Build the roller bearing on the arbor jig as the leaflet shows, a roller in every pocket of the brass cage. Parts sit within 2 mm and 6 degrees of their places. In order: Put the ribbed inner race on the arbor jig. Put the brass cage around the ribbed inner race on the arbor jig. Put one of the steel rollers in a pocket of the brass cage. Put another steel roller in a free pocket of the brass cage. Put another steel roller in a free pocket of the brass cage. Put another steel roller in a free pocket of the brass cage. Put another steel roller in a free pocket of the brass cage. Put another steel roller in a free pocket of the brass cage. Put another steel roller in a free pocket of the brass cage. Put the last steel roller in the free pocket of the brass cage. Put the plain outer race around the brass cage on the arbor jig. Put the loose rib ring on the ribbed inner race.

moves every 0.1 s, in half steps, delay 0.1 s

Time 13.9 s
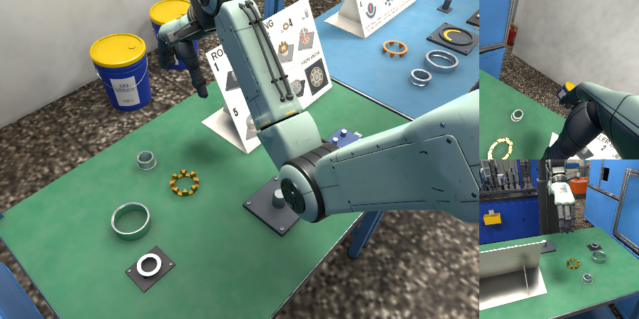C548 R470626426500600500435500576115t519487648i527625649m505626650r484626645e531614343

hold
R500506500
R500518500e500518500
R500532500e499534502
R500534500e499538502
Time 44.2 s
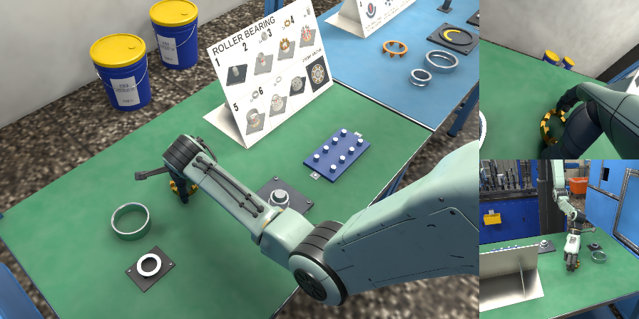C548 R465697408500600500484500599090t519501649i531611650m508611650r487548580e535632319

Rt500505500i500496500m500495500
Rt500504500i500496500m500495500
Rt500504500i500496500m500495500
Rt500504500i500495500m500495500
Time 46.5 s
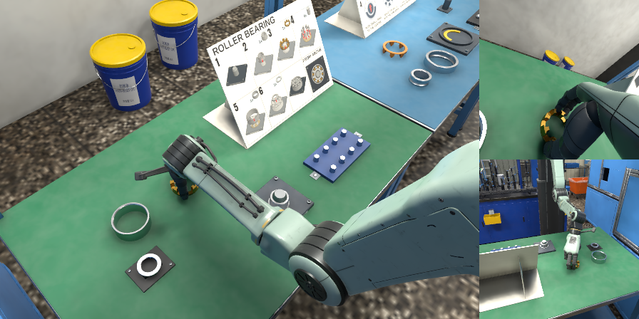C548 R465696408500600500484500599066t520512649i531595650m508599650r487550569e536632319

R505446498500496500500
R519436494500494500500
R541432490500492500500
R565444484498490499500
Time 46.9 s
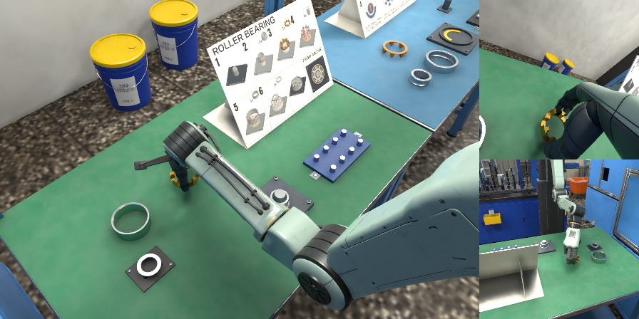C548 R467686408500600501482499598066t520512649i531595650m508599650r487552567e538633318

R585468479498488499500
R596488475500488500500
R599498475500488500500
R598500476498488499500
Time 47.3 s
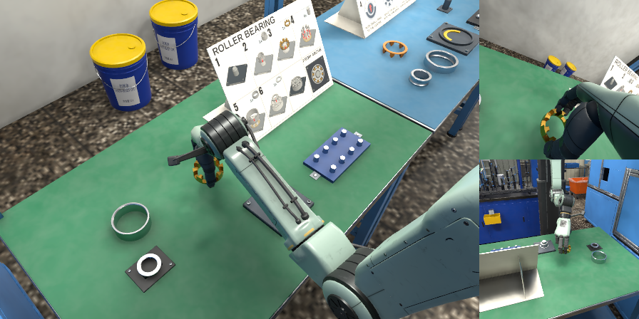C548 R484678403499600500473499596066t520512649i531595650m508599650r487552567e550636309

R596502475498490499500
R596502475501490498500
R597502474501488498500
R589502476498490499500
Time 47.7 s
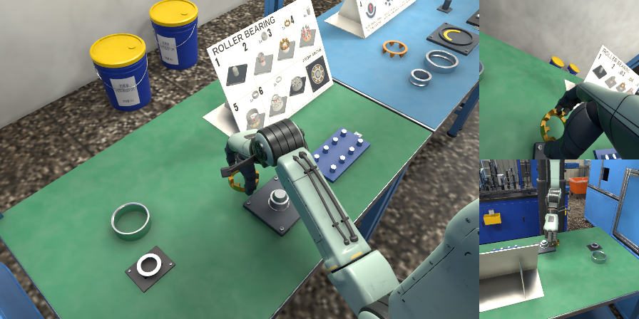C548 R506678397499600500465499594066t520512649i531595650m508599650r487552567e560638295

R578504480498492499500
R559508486501494498500
R541516490
R523514494
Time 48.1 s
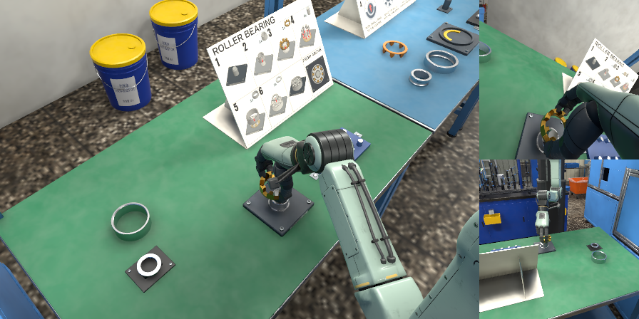C548 R524680392499600501458499591066t520512649i531595650m508599650r487552567e563637284

R508506497t499513499
hold
hold
hold
hold
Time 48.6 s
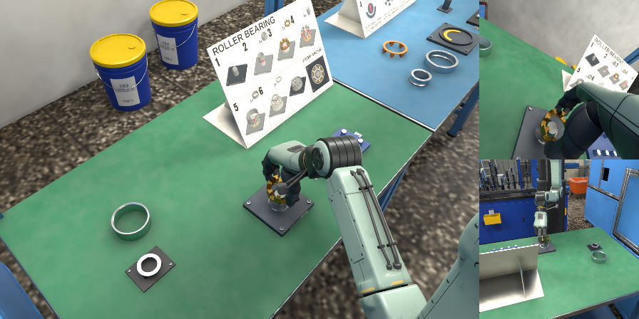C548 R526682392500600500458500591066t519512649i531595650m508599650r487552567e563637283

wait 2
R499508502500498500500
R497518501
R497522501500498500500
R498524499
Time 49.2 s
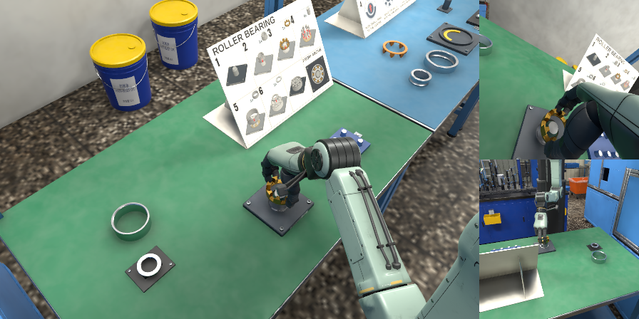C548 R526684392500600500457500590066t519512649i531595650m508599650r487552567e563637284

R498520499500498500500
R498518499
R500516500
R500518500
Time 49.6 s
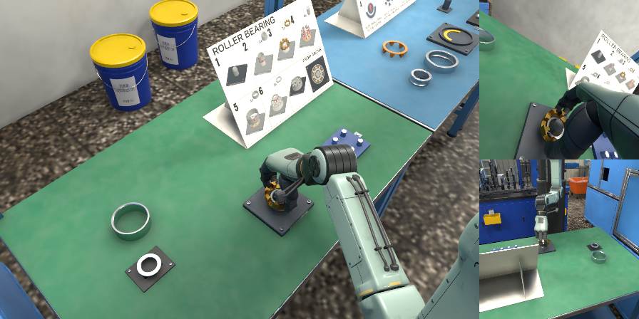C548 R525689392500600500456500590066t519512649i531595650m508599650r487552567e563637283

R500518500
R500518500
R501516498
R500510500
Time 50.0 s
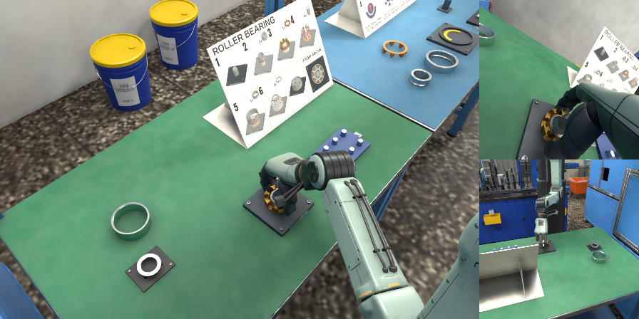C548 R525693392500600500456500590066t519512649i531595650m508599650r487552567e563637283

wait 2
R500502500t500510500i499497500m501493499
R500504500t500503500i500499500m500498500
R500502500t500499500i500501500m500501500
hold
R500500500t500499500i500501500m500501500
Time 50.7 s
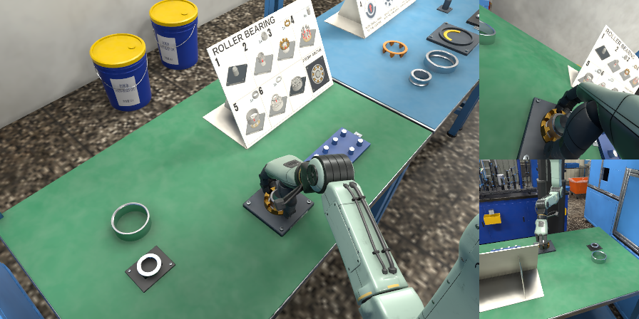C548 R525694392500600500456500590069t519510649i531596650m508600650r487552567e563637283

R500496500i500501500m500501500
R501478498t500497500i500503500m500503500
R502458501t500494500i500510500m500506500r500498504
R503440504t500492500i499512500m500509500r500497507
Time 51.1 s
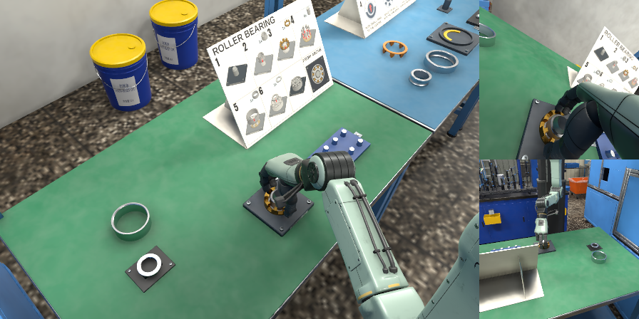C548 R526690392500600500456500590075t519507649i531600650m508604650r487552568e563637283

R506434505t500495500m500506500r500497509
R515452515r500498507
R521476520i500501500r500499505
R515490515r500500503
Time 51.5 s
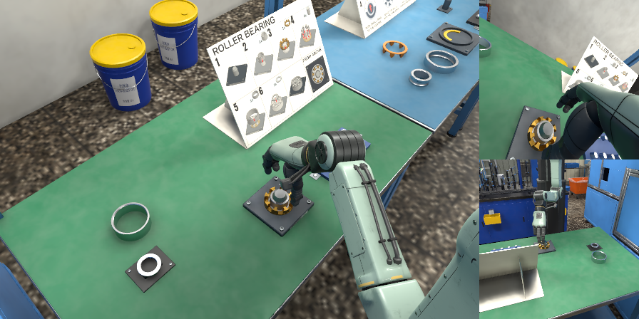C548 R528680394500600500456499590088t519502649i530609650m508610650r487548577e562637285

Rr500500502
hold
R500500500r500500501
hold
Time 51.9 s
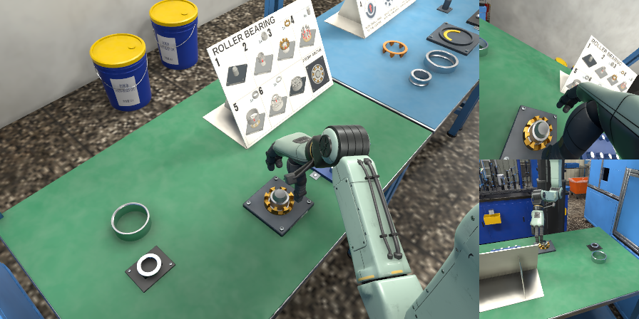C548 R529679395500600500456500590088t519502649i531609650m508610650r487548579e562638287

Rt501499500i499503500m500494498
Rt500494500i495508500m499473489
Rt501489500i493509500m499449464
Rt500487499i492509499m500453448
Rt500491499i493508499m501473458
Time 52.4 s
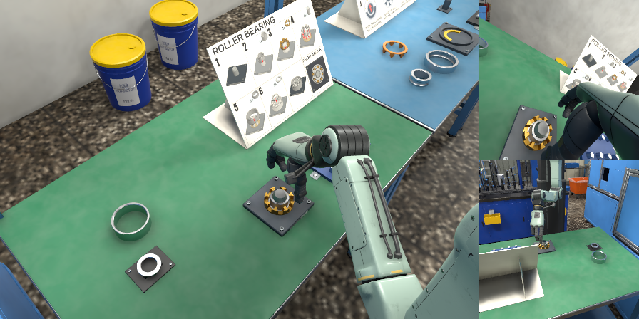C548 R529679395500600500456500590080t519494649i525618650m506568627r487548580e562638287

hold
Rm501498492
Rm500500494
R502500501t500501501i500498501m500500495
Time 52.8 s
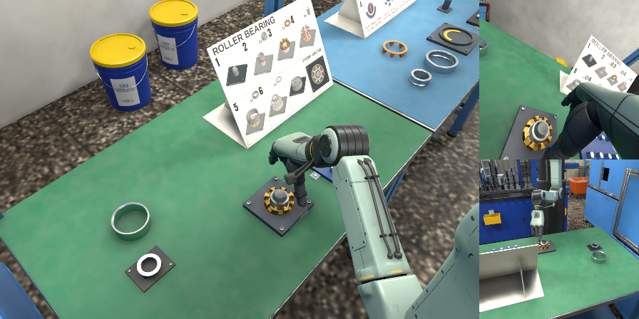C548 R529679395500600500456500590081t519487648i519624649m508552593r487548580e562638287

R515502510t500504501i500495501
R531502518500498500500t500508501i500492501
R546502528500490500500t500511501i500491500
R560504536500484500500t501510500i500490500
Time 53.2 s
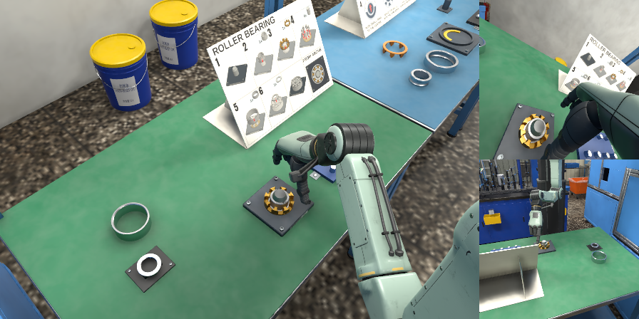C548 R533679398500600500455500589075t519491648i520618650m508552589r487548580e561638289

R572504544500480500500i500490500
R579506548500478500500t500504499i500490500
R583506549498478499500t500503498i500489500
R581506549499478497500t500506500i500489500
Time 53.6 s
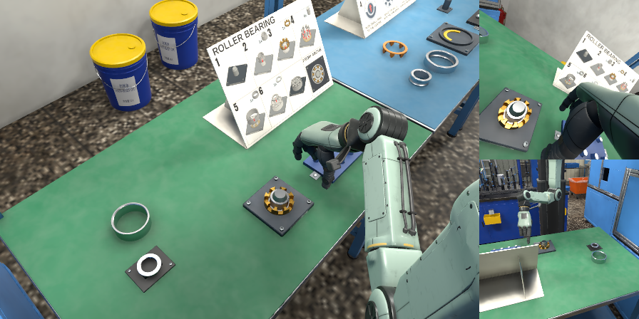C548 R548680407499600500442499582058t520502649i520605650m508552589r487548580e561638301

R570504543501480498500t500509500i500489500
R558506537501484498500t500510500i500489500
R543510527501490498500t500511500i500489500
R527514516500494500500t500511500i501489500
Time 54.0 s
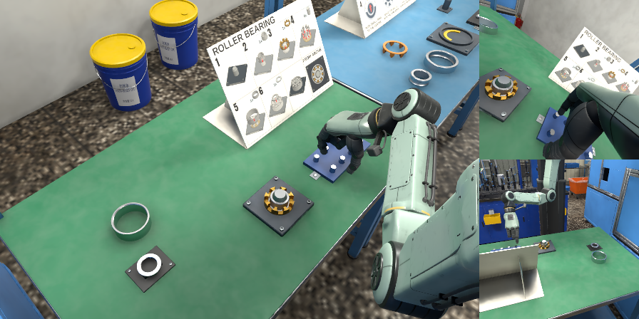C548 R564682416499600500430499572042t520511649i520592650m508552589r487548580e566636316

R512510506t500511500i500495500
Rt500511500i500495500
Rt500510500i500496500
Rt500502500i500499500
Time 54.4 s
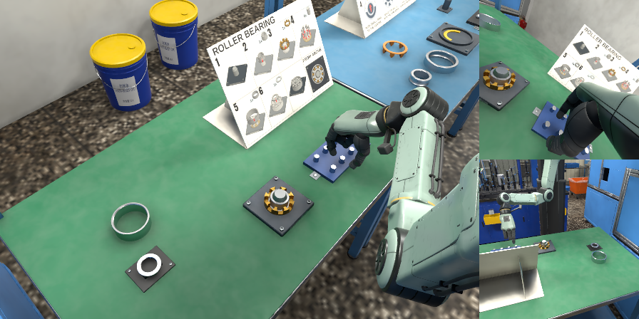C548 R568684419499600500428499570022t520526649i520582650m508552589r487548580e568635319

Rt500503499i501494499m500500499r500500499
Rt500501500i500498500m500500501r499500500
Rt500505500i500499500m500500501r500500501
Rr500500501
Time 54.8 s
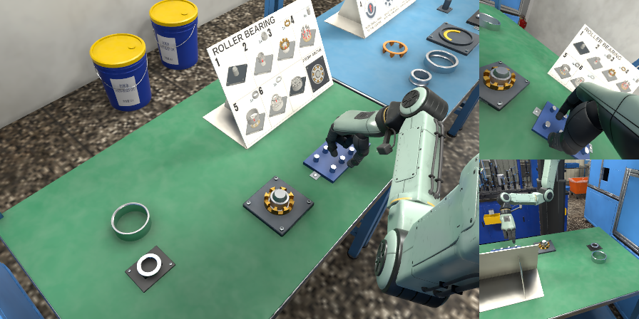C548 R568684419499600500429499570017t520529648i521578650m508552589r487548579e568635319

Rt500503499i500497499m500501500r501500500
Rt499500500i499500500
Rt500502500i500499500r500500499
Rt500506499i500496499m500500498r500500498
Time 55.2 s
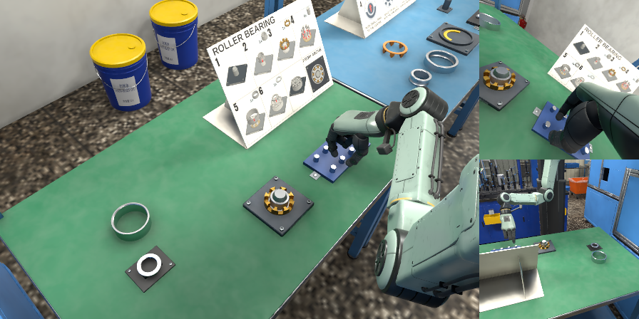C548 R568684419499600500429499570014t519532648i520578650m508553589r487548580e568635319

R495508502t500501500i500501500m500499500r500500499
R486520502r500500501
R484530501m500500501
R486536502
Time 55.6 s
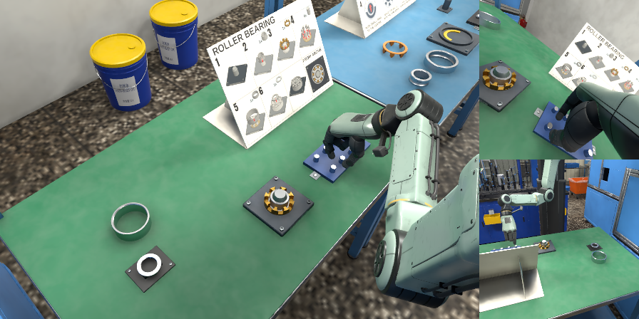C548 R566687419499600500428500570011t519534648i521578650m508552589r487548579e568635319

R491532500
R496524500
R500514500
hold
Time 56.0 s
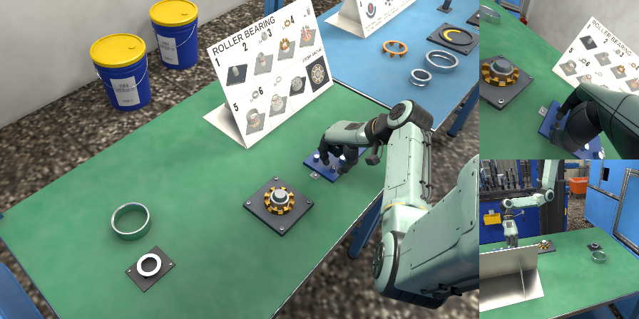C548 R564693419499600500428500570013t519534649i521579650m508553589r487548580e567635318

hold
Rt500501500
Rt500504500i500497500
Rt500505500i500496500
Rt500505500i500496500
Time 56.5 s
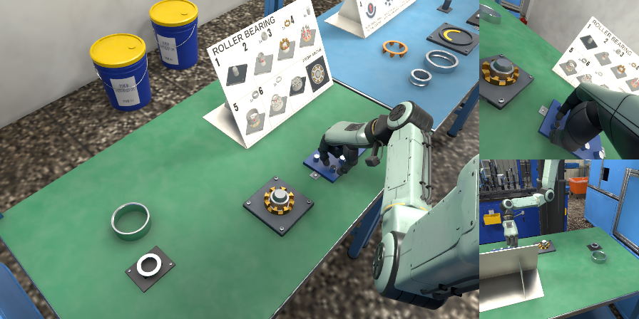C548 R564693419499600500429499570009t519537649i521577650m508553589r487548580e567635318

Rt500504500i500496500
Rt500504500i501496500
Rt500504500i501496500
Rt500504500i501495500
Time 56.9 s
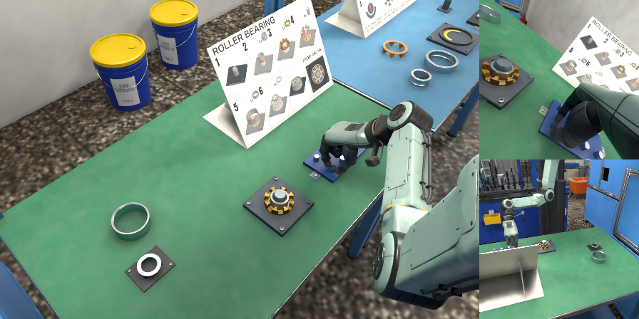C548 R564693419499600500429499570003t520541649i521573650m508553589r487548580e567635318

Rt500502499i500498499
Rt500505498i500495498m500500498r500500498
Rt501509497i501491497m500500496r500500496
R500488500
R500468500t501509497m500500496r500500496
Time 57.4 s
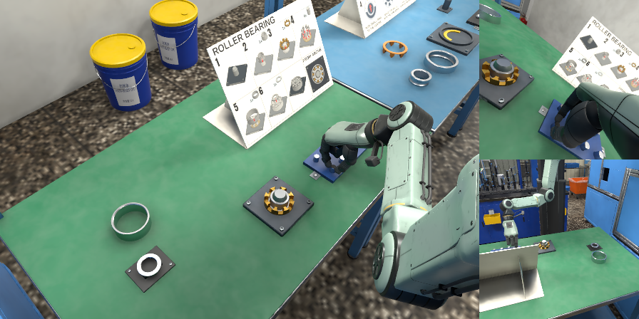C548 R564693419499600500429500570001t519542648i521571650m508553587r487548577e567635318

R491450495498490499500t501510497i501491497m500500496r500500497
R479440489498478499500m500500496r500500497
R460450482500470500500m500500496r500500497
R439472471500466500500
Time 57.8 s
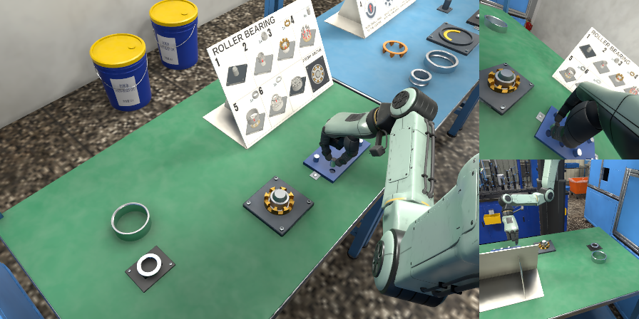C548 R562683418500600500423500564001t519542648i521571650m508553583r487548574e567635319

R427488462498464499500m500500496r500501497
R424498460497466501500
R423502462499466502500m500500497r500501497
R423502462499466502500m500501497r499501498
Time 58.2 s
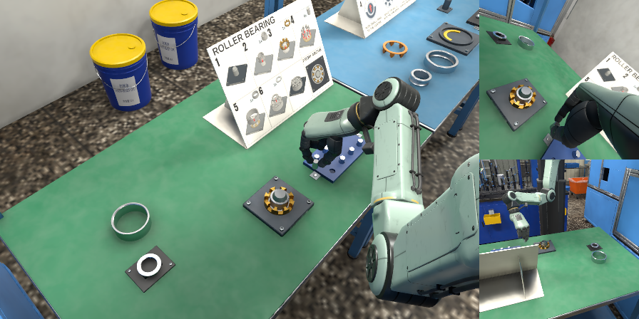C548 R545680409501600500408501539001t519542648i521571650m508553578r487549570e563635318

R429502463499468502500
R434504466499470502500r500502499
R447508472499478502500
R463512481499490502500
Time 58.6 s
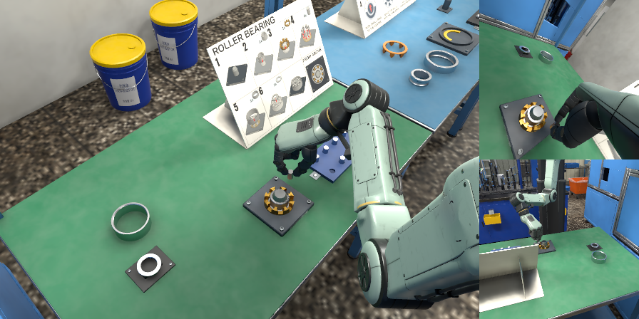C548 R531680402501600500402501518001t519542648i521571650m508554575r486551568e561636317

R480510490
hold
R500500500
hold
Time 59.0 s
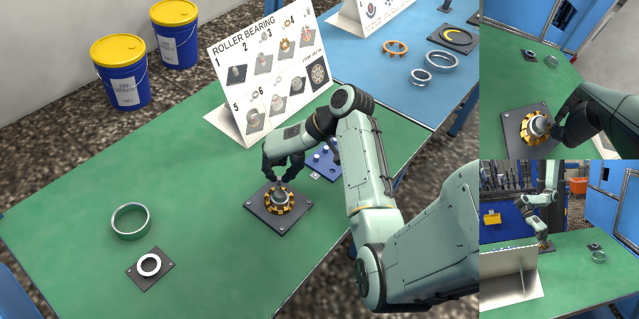C548 R526682400500600500401500514001t519542648i521571650m508554575r487552568e560636316

hold
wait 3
R499506506491498500500
R499512511483498498500
R500514509488500498500
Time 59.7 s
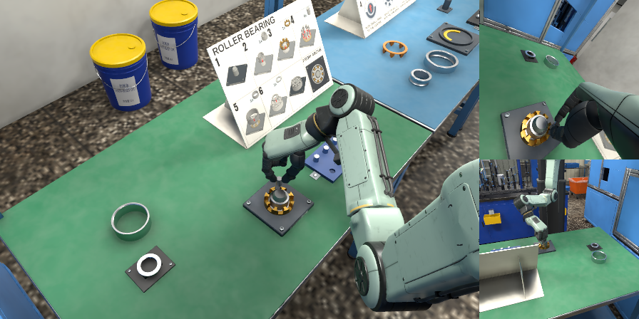C548 R526683400500600496401501513001t519542648i521571650m508554575r487552568e560635320

R501514503
R500512496
R500508491
R501508494
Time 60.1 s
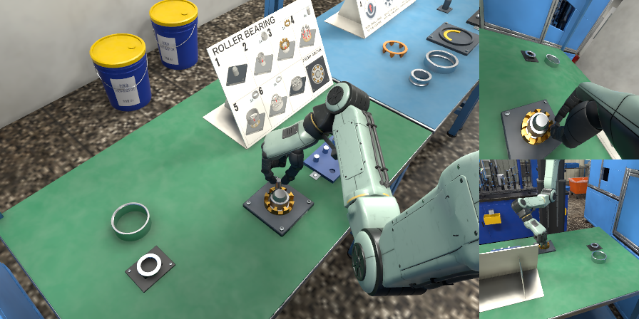C548 R526686401501600492401502513001t519542648i521571650m508554575r487552568e559635321

R500510500
R499512502
R500512500
hold
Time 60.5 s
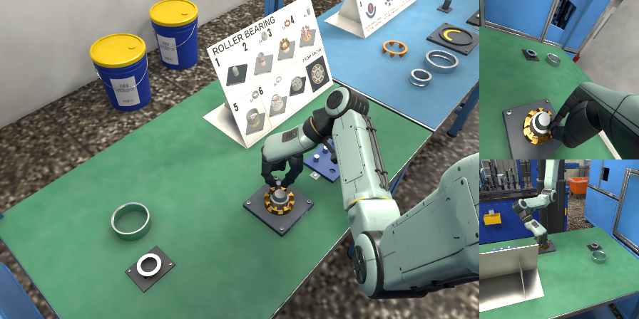C548 R526688400501600492401502513001t519542648i521571650m508554575r487552568e560635320

hold
R500500500
hold
Rt502507498i501493498
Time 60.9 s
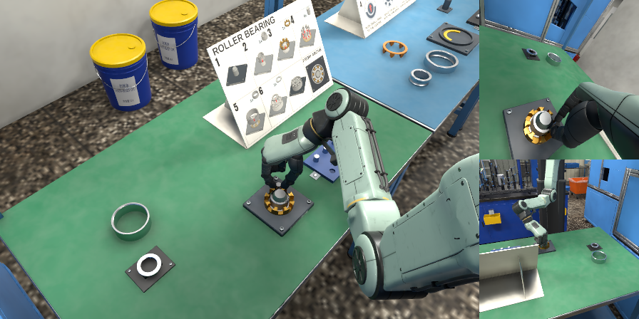C548 R526689400501600492401502513001t519542648i521571650m508554575r487552568e560635320

R500500500t500502499i500498499
R500502500t500499500i500501500
hold
R500502500t500499500i500501500
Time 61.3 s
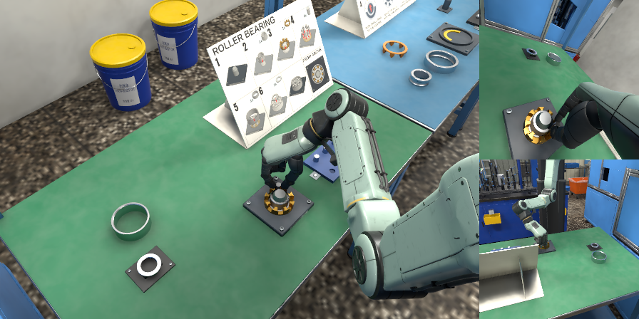C548 R526689400501600492401502513003t519541648i521572650m508554575r487552568e560635320

Ri500501500
R500496500t500497500i499503500
R500480500t500494500i499505500m500498503r500499503
R504466502500502500500i499505500m500499505r500499506
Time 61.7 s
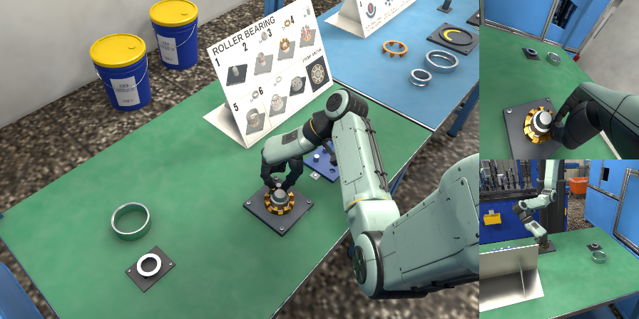C548 R526689400501600492401502513005t519539648i521573650m508554575r487552568e560635320

R519460516502512501500m500499510r500499506
R534464534503524499500r500499507
R549480550503530499500m500500504r500499505
R559496560504532500500m500500503r500498505
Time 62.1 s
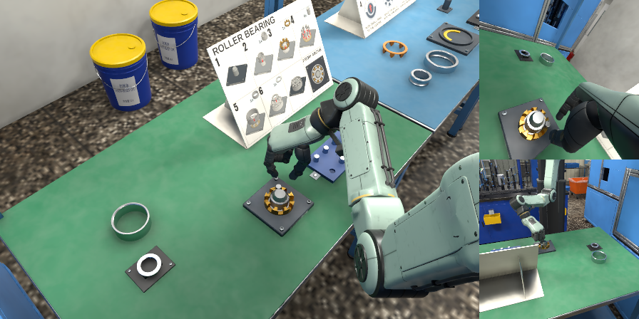C548 R531681405500600493403502526012t519534648i520579650m508552585r487550576e561634322

R563502562505532498500m500500503
R563504562505532498500
R561506561505532498500m500500503
R556508556506532497500
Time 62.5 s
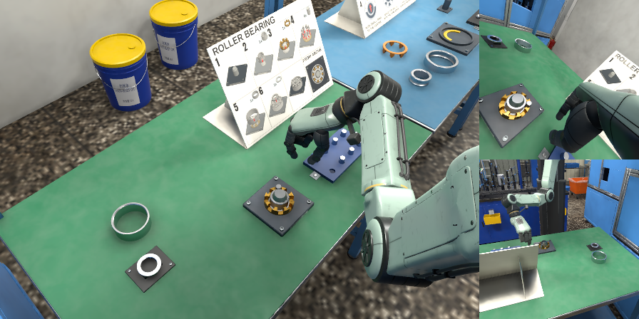C548 R543681418499600496411501546012t519534648i520579650m508552588r487548579e564633326

R543522543506528497500
R530536529504522497500
R515542515503514499500
R503540506503508499500
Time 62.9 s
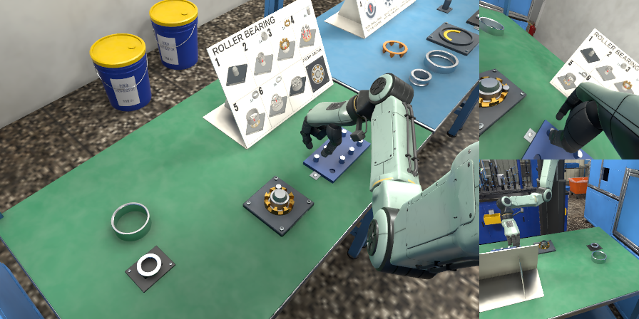C548 R553686427500600498423501564012t519534648i520579650m508552590r487548579e566632328

R500532500
R500522500
R500512500
hold
